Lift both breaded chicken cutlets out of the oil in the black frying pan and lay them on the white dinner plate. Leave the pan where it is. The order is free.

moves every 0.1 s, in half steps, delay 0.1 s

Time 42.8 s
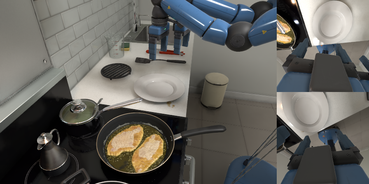C535 R549591470500600500554500584094e626549462 L519587446500600500554500584094e582554405

hold
R501496512499502502500 L495500491500498500500
R500490531501506503500 L488500479499494502500
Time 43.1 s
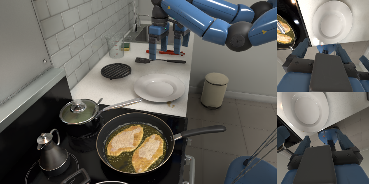C535 R549591472499600500555501583094e627549463 L518587445500600500553500585094e582554405

R500482558502510505500 L478500458498488504500
R503474580501514507500 L468500438497482505500
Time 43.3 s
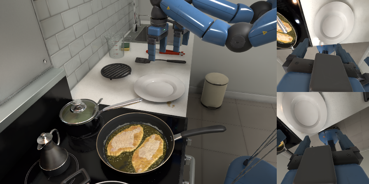C535 R548589477498600501558501581094e627549466 L516587441499600499550501587094e582554403

R511472592500518509500 L461500421497478505500
R517470597502518510500 L460498414496476507500
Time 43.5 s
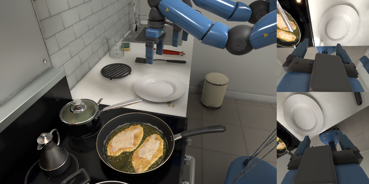C535 R550585490493600501565504576094e628550471 L510587430496600498540503591094e580555398

R525472595505518509500 L458496408496474507500
R527472587503516508500 L456498407496474507500
